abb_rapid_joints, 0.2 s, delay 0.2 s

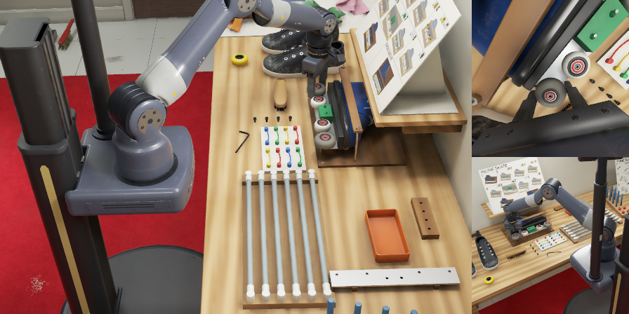R joints -37 61 54 0 65 72, 534 361 69, 0 0 -100, -57 -82 0, 57. Torso joints 464. Base. Camera 326 -1271 1144, -2 78 -63, 100 0 -4
MoveAbsJ [-37.3,61.0,54.4,0.0,64.7,72.0], vmax, fine, tool0;
g_MoveTo 56.8;
Set_torso [463.9];
Set_base [0.0,0.0,0.0];

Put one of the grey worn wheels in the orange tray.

MoveAbsJ [-37.2,58.5,54.4,-0.1,67.1,71.0], vmax, fine, tool0;
g_MoveTo 54.2;
Set_base [0.0,-0.1,0.0];
